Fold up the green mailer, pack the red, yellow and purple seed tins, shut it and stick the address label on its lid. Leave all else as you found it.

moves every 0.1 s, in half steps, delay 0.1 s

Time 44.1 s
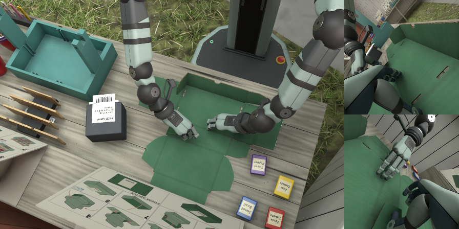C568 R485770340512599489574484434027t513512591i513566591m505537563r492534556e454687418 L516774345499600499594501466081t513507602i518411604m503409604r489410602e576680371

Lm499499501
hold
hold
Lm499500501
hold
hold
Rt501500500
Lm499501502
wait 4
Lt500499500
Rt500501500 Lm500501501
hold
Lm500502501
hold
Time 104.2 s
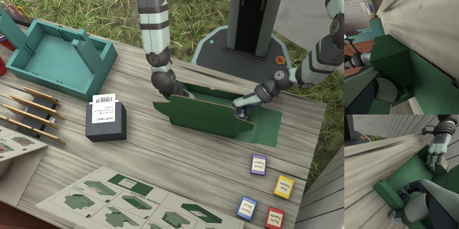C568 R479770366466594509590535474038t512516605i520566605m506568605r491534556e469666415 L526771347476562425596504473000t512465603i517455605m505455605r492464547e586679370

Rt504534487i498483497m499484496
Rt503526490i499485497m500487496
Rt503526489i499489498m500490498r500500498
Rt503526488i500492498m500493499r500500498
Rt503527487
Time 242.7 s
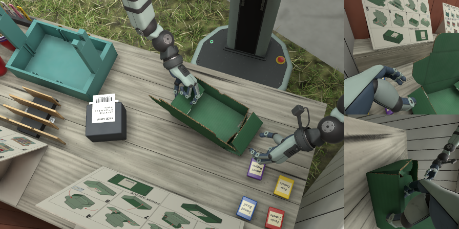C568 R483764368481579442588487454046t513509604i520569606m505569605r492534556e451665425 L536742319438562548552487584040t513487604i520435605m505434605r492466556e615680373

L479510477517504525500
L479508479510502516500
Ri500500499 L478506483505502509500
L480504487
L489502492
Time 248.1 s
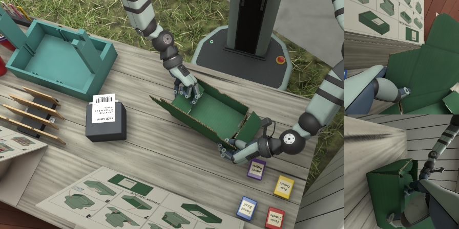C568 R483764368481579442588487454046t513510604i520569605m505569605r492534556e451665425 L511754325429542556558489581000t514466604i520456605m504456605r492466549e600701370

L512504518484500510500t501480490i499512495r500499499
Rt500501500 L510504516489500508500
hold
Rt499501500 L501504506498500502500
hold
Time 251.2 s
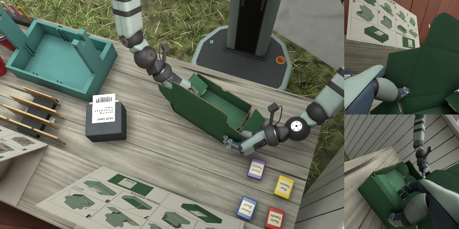C568 R485763370514598489584483448045t513510604i520569605m505569605r492534556e450665426 L515754331422542546553508584000t513465604i519456605m505456605r492463547e610701372

R502498500t500502500
R502500500500500502500t500501500i500498500m500498500
R504504501507500509500i500495500m500495500
R504510499512500518500i500491500m500492500
R504516499516500527500i500501500m500490500
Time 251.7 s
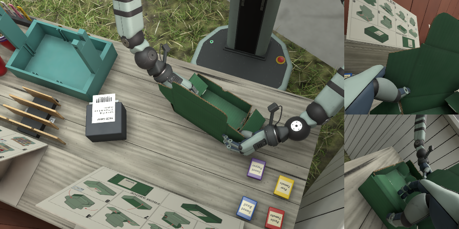C568 R485763370512599490584484448045t513510604i520568605m505568605r492534556e452664425 L515754331422542546553508584000t513465604i519456605m505456605r492463547e610701372

R502520500518500531500t501513499i499497500m500497499r500500499
R500520500518502531500t500512499i499498499r500500498
R500520500518502529500t500506500i500498500m500503500
R500518502517500525500t500506499i500495499m500496499r500500498
R500516502515500522500t500507499i500495500m500496500
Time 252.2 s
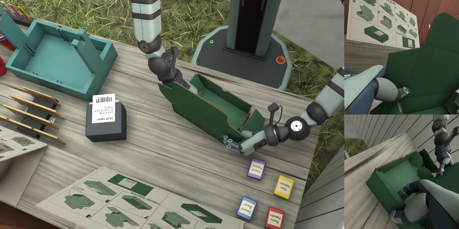C568 R485769370485599508583517447031t513518604i519562605m505562604r492534554e467660419 L516754331422542546553508584000t513465604i519456605m505456605r492463547e610701372

R500512502513500520500t500508498i500494499m500495499r500501498
R500508502510500518500t500509498i500495499m500496499
R500506502t500510498i500495499m500496499
R502504500502500502500t500510498r500500499
R502502500t501511498i499495499m500497499
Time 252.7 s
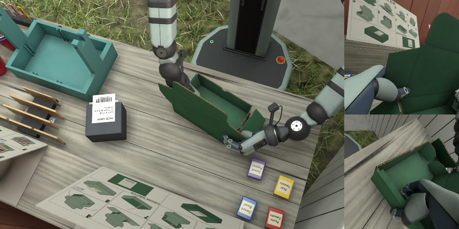C568 R484771371469593517579535450021t513522603i520556604m505556603r492535552e476661415 L516754331422542546553508584000t513465604i519456605m505456605r492463547e610701372

Rt501512497i499495499m500496499r500500499
Rt501513497i499495499
Rt501514497i500495499m500496500r500501499
Rt501515496i500495499m500497500r500501498
Rt501516495i500494499m500496499
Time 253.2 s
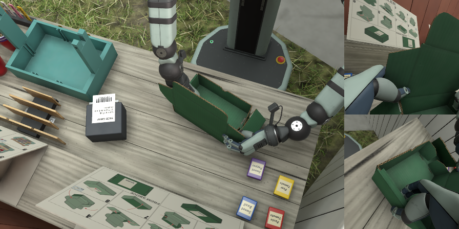C568 R484771371469593518579536450013t513526603i519552604m505551602r492535551e476661415 L516754331422542546553508584000t513465604i519456605m505456605r492463547e610701372

Rt501514496i499496499r500500498
R504500499t501518494i499495499m499496499
Rt501520493i499494498m499495499
R504500499498498498500t501521492
R504498499t502522491i499493498m500494498
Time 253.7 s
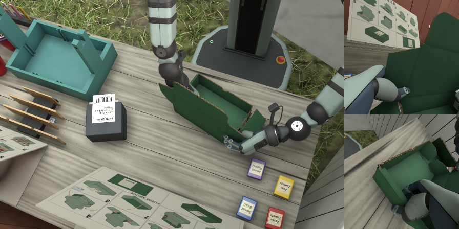C568 R483771371469593518578536450006t513528603i519548603m505547602r492535548e476661415 L516754331422542545553508584000t513465604i519456605m505456605r492463547e610701372

R502498498498500498500t502523491m500493497
R502498498498500498500t502523490i499492497m500492496
Rt502524489 Lt499472485
Rt502525489i499491497m500491495r500501499
Rt502526488m500490495
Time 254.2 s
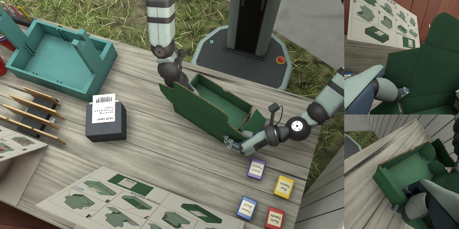C568 R483771371470594517579535450005t514529603i519548604m505547603r492535548e476661416 L516754331422542546553508584000t513465604i519456605m505456605r492463547e610701372

Rt502526487i499491496m499489494
hold
R504500501488500500500t500522490i499493497m499492495e489496504
R502500500476502500500t500519492i499495498m501493496
R502500502467502503500t500517494i499496499m501494497
R504502503465500507500t500516494i500497499m500495497
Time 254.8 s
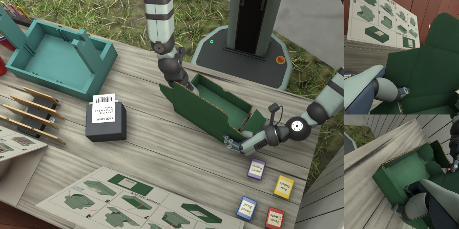C568 R483771371470595506579529445005t513529603i519547604m505546602r491537548e474659417 L516754331422542546553508584000t512465604i519456605m505456605r492463547e610701372

R501502504462500509500t499515494i500498499m500497498r500499499
R501504504462500509500t499515494i500499500m500498499
R499504504464500511500i500501501m500499500r500499499
R499506506464500511500t499516495
R497506506464500513500i500501500m500499500
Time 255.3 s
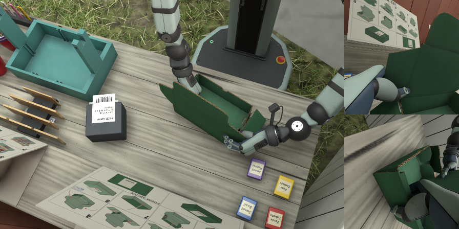C568 R484771371461590480577519439007t513526604i519546604m504545602r491538548e476657418 L516754331422542546553508584000t512465604i519456605m505456605r492463547e610701372

R497508506466500513500
R497510506468500513500r500499499
R497512508470500512500t498517495
R499518508474500512500t500517495i499497499m501500500r501499499
R501522508478502513500r501499499
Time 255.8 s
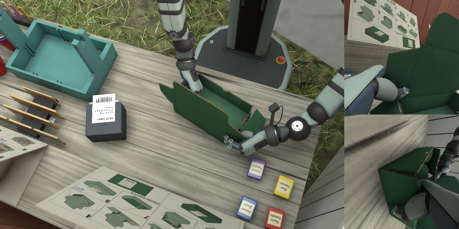C568 R483770370450574455575511435008t514526604i519548604m505546602r490539551e478660415 L516754331422542546553508584000t512465604i519456605m505456605r492463547e610701372

R501524510483502508500m500499500r501499499
Ri500498499r500499499
Rr500499499
hold
hold
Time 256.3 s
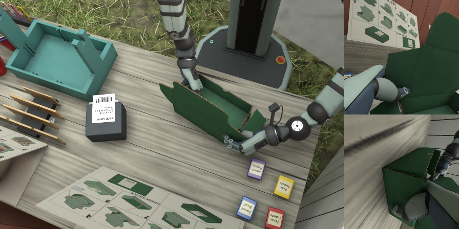C568 R483771370449570451576510435006t514527604i519546603m505546603r490540552e479663414 L516754331422542545553508584000t512465604i519456605m505456605r492463547e610702372

Ri500501500m500501500
Rt501509497i500502500m500502500r500499499
R503520507i500503500m500503500
Ri500502500
Ri500500501m500500501
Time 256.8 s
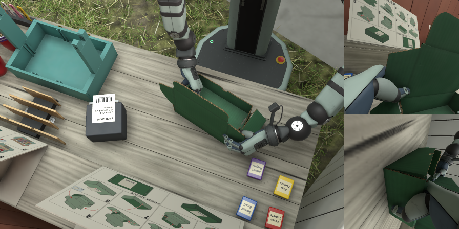C568 R483771370448570450576510435008t513527603i519548603m505548603r490541552e479663414 L516754331422542545553508584000t512465604i519456605m505456605r492463547e610702372

Ri500499500m500499500
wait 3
R503516505
R504512503
R504510503
R504508501
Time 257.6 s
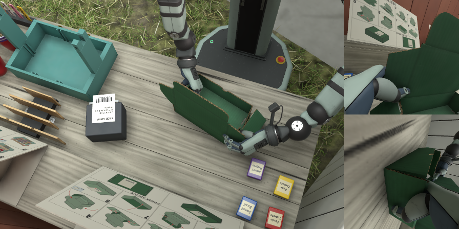C568 R483771370449569450576509435007t513527603i519547603m505547603r490541553e479663414 L516754331422542545553508584000t512465604i519456605m505456605r492463547e610702372

R504508501495504503500
hold
hold
R502512500
R502516500
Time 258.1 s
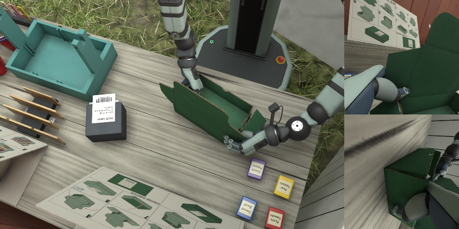C568 R483771370448569449576509435007t513527603i519548603m505547603r490541553e479663414 L516754331422542545553508584000t512465604i519456605m505456605r492463547e610701372

R502518500
R502522500
hold
hold
hold
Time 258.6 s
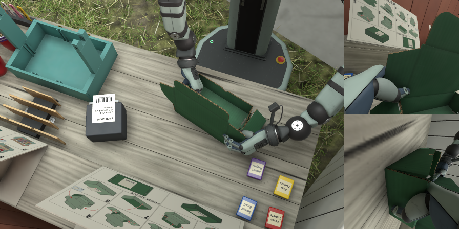C568 R483771370449569449576509436008t512527603i519548603m505547603r490541552e480664413 L516754331422543545553508584000t512465604i519456605m505456605r492463547e610702372

R500512502499502496500
R498504502502498488500
R496500501503494482500
R494498501501492478500
R492498501500490476500i500499500
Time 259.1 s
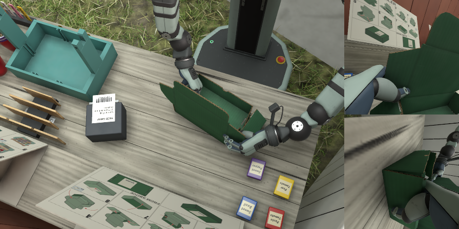C568 R484771370458576450580503439010t510524604i519548603m505547603r490541553e477664414 L516754331422542546553508584000t512465604i519456605m505456605r492463547e610702372

R492500503499488478500t504512497i500498500r500499499
R493500503498492484500t505512497i500497499
Rt505512497i500496499r500499499
Rt505512498i499496499
hold
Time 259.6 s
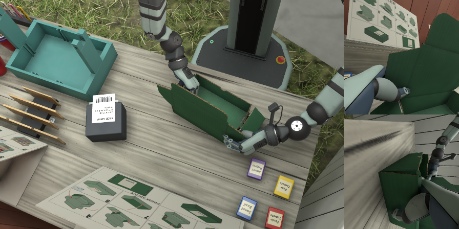C568 R484771370471580448583495445013t509521604i519547603m505547603r490541553e470666415 L516754331422542546553507584000t512465604i519456605m505456605r492463547e610701372

hold
Rt504504500i501506502m501503503r501492502
Rm501500503
R495504503494500501500m500499502
R493510505489500504500m500495500
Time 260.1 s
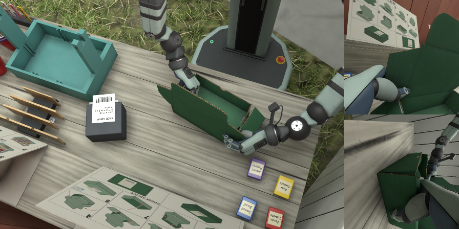C568 R484771370470579447583494445019t510518605i519551605m506549606r491537554e470666415 L516754331422542546553507584000t512465604i519456605m505456605r492463547e610701372

R495516505489500504500t503514497i500497499m500498498
R495518507491502505500t503523495i499493498m500494497r501498500
Rt504530491i499490497m499491495r501499499
Rt505531490i499491497m499491495r501500498
Rr501499498
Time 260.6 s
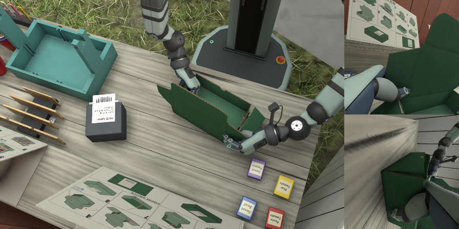C568 R483771370465574443583496445011t510521605i519546604m505544604r490539554e470669414 L516754331422542546553508584000t512465604i519456605m505456605r492463547e610701372

Rr501498498
R501512506m499497498r501497498
Ri500499499
Rt504520494m500498499r500498499
R502510502t502507499i500499500m500499500r500499499
R502508498t501500500i500500501m501500500
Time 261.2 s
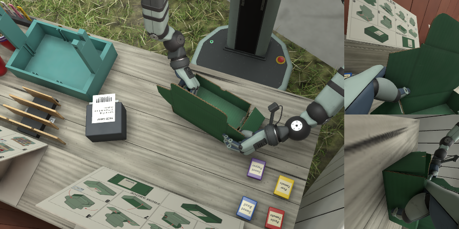C568 R483772370465574443583497444006t509523605i519543602m504542602r490542553e470668414 L516754331422542546553507584000t512465604i519456605m505456605r492463547e610701372

Rt501499500i500501500m500501500r500499500
Rt501500500i500502500 Lt500472484i496518490m499513492
Rt501501500i500502500m500502500
Rt502500500i500505501m500505501
Rt503497499i501511501m501513501r501497501
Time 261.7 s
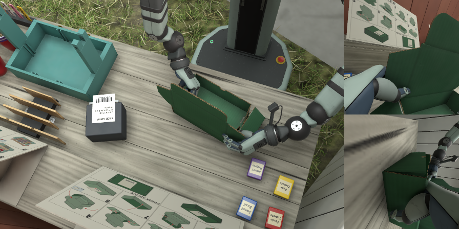C568 R483772370467575442583495445013t509518605i519545603m505544603r490541553e469670414 L516754331422542546553507584000t513465604i520456605m506456605r492463547e610701372

Rt504496499i501517502m501517502r501496500
Rt504497499i501517501m500512502r501495503
R498504502t504498499i500508501r501495501
Ri500501501
R496500501t502500500m500501500r501496501
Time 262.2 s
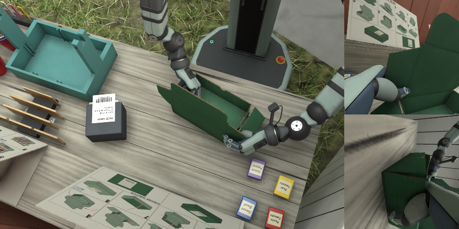C568 R484772369467574442583494445035t514514604i520563605m505560605r491538554e469670414 L516754331422542546553507584000t513465604i520456605m506456605r492463547e610701372

R498496502t500501500i500498500r501495501
R498492502t500502501
R498490502t499503501r501495501
R498492502r501494501
Rt499504500
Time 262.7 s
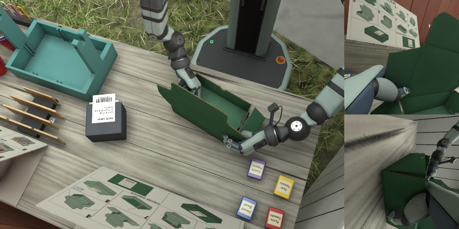C568 R484770369467574441584494446034t514514604i520561605m505561605r492537555e470669414 L516754331422542546553507584000t513465604i520456605m506456605r492463547e610701372

Rt498504500r501494501
Rt498505500r500493501
Rt498505500r500493501
Rt499503500i500499500m500499500r500495501
R493500503508502501500t499502500i500496500m500495500r500498501
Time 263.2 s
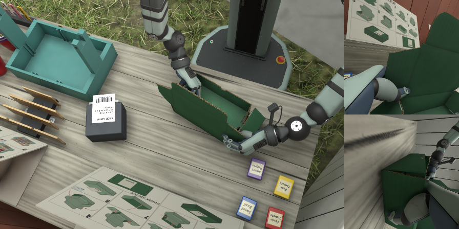C568 R485770369467574441584494446034t513513605i520561605m505561605r491535555e470668414 L516754331422542546553507584000t513465604i520456605m506456605r492463547e610701372

R493500503515502506500t499501500
R493500503515508506500i500496500m500495500
R496500501513514506500t500501500i500496500m500495500r500498501
R496500499511516506500i500496500m500495500
R494500499511514506500i500496500m500495500
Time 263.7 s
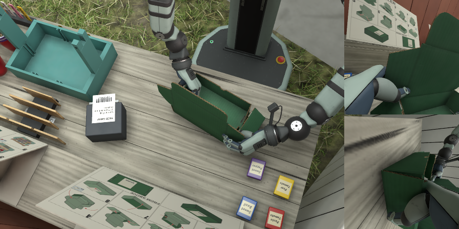C568 R483771370460578451582505442029t512513605i520555605m505554605r491536555e476663414 L516754331422542546553507584000t513465604i520456605m506456605r492463547e610701372

R494502499509514505500i500495500m500495500e516488502
R496502497507514505500i500495500m500495500e506492503
R496500497505512505500i500495500m500495500e500494502
Rt501504500i500499500m500499500 Lt501473485
R494500497t502516498i499495498m500495497r501497501
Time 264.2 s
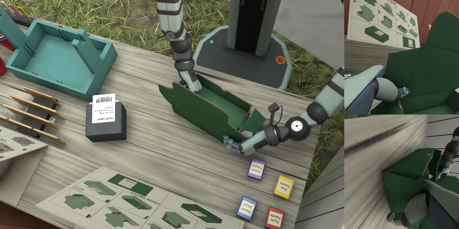C568 R483771370453578458577512437025t512511604i520550606m505548606r491537554e479660415 L516754331422542545553507584000t513465604i520456605m506456605r492463547e610701372

Rt503527494i498490496m499490494r500498500e500502500
Rt504533490i497486494m499486492r500499499
Rt502524493i497486494m499486492r500499498
Rt501516495i498487494r500499498
Ri499489494
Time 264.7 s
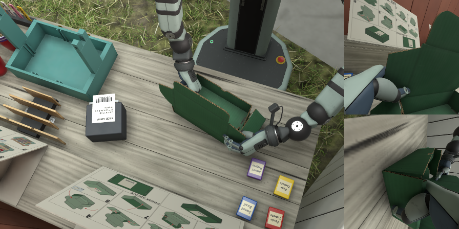C568 R483771370453578459577513437005t513527602i518545604m504545604r491540553e478660415 L516754331422542545553508584000t513465604i520456605m506456605r492463547e610701372

R496498497502506502500r500499498
Ri498490495
R496500497t502513495i498491495
R498506498498506502500t501510497i498492497m503490494
R500512498495506505500t501508498i499493497m503491495
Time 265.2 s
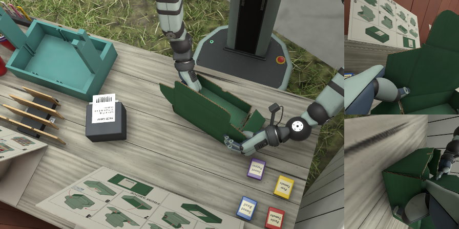C568 R483771370453578459577513437004t512527602i519545603m502544604r491540553e479660415 L516754331422542545553508584000t513465604i520456605m506456605r492463547e610701372

R500514500491506509500t501506498i499494497m501492495
R500514500488506510500t500505499m497494496
R500518502490504511500t499504499i499495497m498493496e504528488
R500520502490504513500t501507498i500497499m500496498e496532489
R498520502490506513500
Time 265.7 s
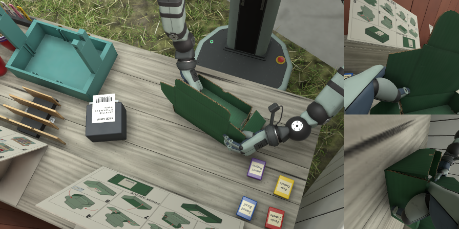C568 R483772370450572452576510436005t512526602i518544603m505544603r491540552e480663413 L516754331422543545553508584000t512465604i520456605m506455605r492463547e610701372

hold
Lt502473485i496517491m498515492
Rt501506499
Ri501504502m501504502
Rt500504499i501507502m501507503r500499499
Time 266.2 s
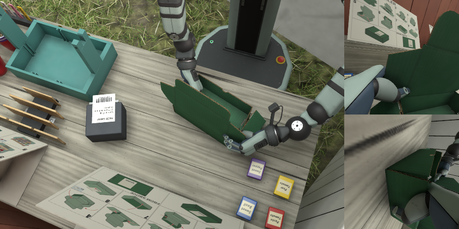C568 R483772370449571451576510436005t513526602i519545603m505544603r491540553e480664413 L516754331422542545553508584000t512465604i519456605m505455605r492463547e610702372

Ri501507502m501507503
Rm500503501
Rm500498499
Ri500503501
hold
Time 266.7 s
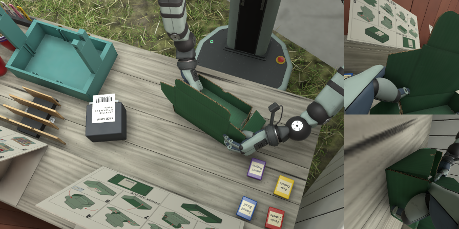C568 R483772370449571451576511436010t513526602i520549605m506549605r491540553e480664413 L516754331422542545553508584000t512465604i519456605m504455605r492463547e610702372

R500520502495506507500
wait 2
R500520502493506509500
R500520502490506511500 L499510506
R500522502488506512500i500497499m499499500 L499508508
R499522504488506512500i500495498
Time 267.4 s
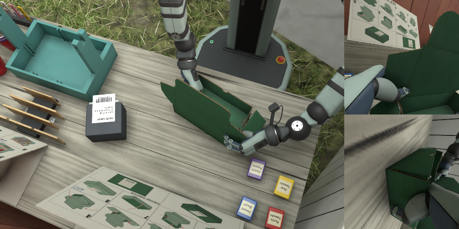C568 R483772370448570451575510435010t513526602i519550605m506548605r491540553e480664413 L516754331422542545553508584000t512465604i519456605m504455605r492463547e610702372

Ri500496499
Ri500499500
Rt500502500i500501501
R499524504490506511500i500501500
hold
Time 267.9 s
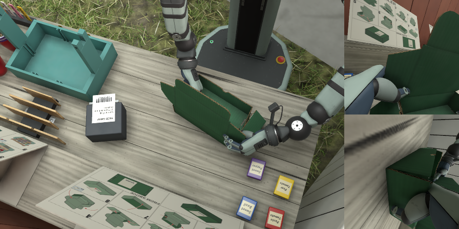C568 R483772370447568449575510435009t513526602i520548605m505547605r491540553e481664413 L516754331422543545553508585000t512465604i519456605m504455605r492463547e610701372

hold
R499520504495506509500
R499516504497506508500
R499510504
R500506502495506505500
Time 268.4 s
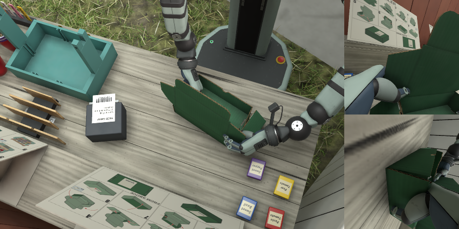C568 R483772370447568450576511435009t513525602i520548604m505547605r491540553e481664413 L516754331422543545553508584000t512465604i519456605m504455605r492463547e610701372

R498506502
R498506502
hold
hold
R500510502497504506500
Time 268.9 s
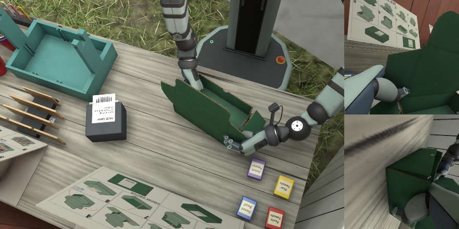C568 R483771370447568449575511435009t513525602i520548604m505547605r491540553e480664413 L516754331422542545553507584000t512465604i519456605m504455605r492463547e610701372

R500512502495504505500
R500516502495504505500 Lm500516490
R498518502495504507500
R497522504493504509500
R497524504
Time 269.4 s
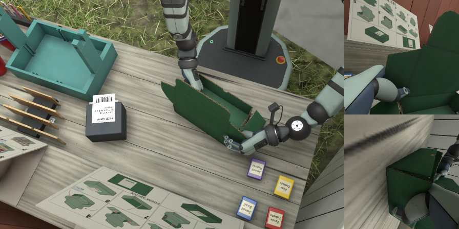C568 R483771370446567449575511435009t513526602i520548604m505547605r491540553e481664413 L516754331422543545553508585000t512465604i519456605m504455605r492463547e610701372

hold
hold
R497524504t499493500
Rt498486501
Rt498486501
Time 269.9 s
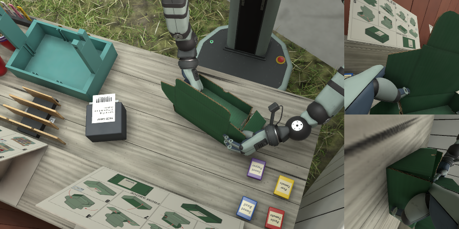C568 R483772370446567449575510435013t512522602i520548604m505547605r490540553e482664413 L516754331422543545553508584000t512465604i519456605m504455605r492463547e610701372

Rt499490500
Rt500494500
Rt500495500
hold
hold
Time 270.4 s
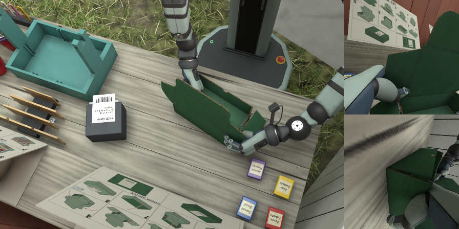C568 R483772370446567449575510435027t510508603i520548604m505547605r491540553e481664413 L516754331422543545553508584000t512465604i519456605m504455605r492463547e610701372

hold
R498524502
hold
R500522502
R500522500
hold
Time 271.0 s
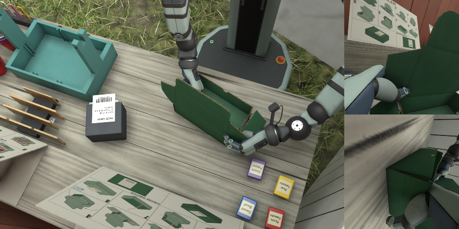C568 R483772370446567449575510435029t510506603i520548604m505547605r491540553e481664413 L516754331422543545553508585000t512465604i519456605m504455605r492463547e610701372

hold
R498524502493506509500t500506500
Rt500507500
Rt500507500
Rt501507499
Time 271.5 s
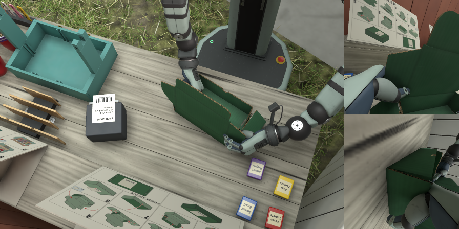C568 R483772370447567448575510435026t510509603i520548604m505547605r491540553e482665413 L516754331422543545553508585000t512465604i519456605m504455605r492463547e610701372

hold
Rt501503499
Rt500494501i498490496m499493496 Lt504474486
Rt499490502i497488495m499492495
Rt499489502i498489495m499492495
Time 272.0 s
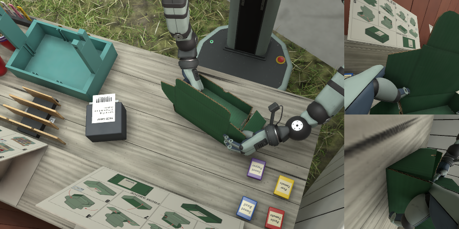C568 R483772370447567449575510435020t511514602i519547604m505546604r491540553e482665413 L516754331422543545553508585000t512465604i519456605m504455605r492463547e610701372

Rt499490500i498489494m500490493
Rt500496500i499489494m500489493
Rt501504499
Rt502508499i502489494m503490493
hold
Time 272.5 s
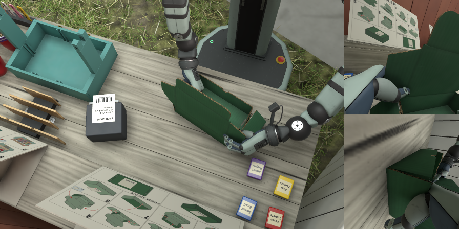C568 R483772370446567448576511436028t509502604i515543602m502542602r491539552e482664413 L516754331422543545553508584000t512465604i519456605m504455605r492463547e610701372

hold
hold
R498522502
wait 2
Ri498509502m498510503
Rm498510504
Ri498509502m498511505
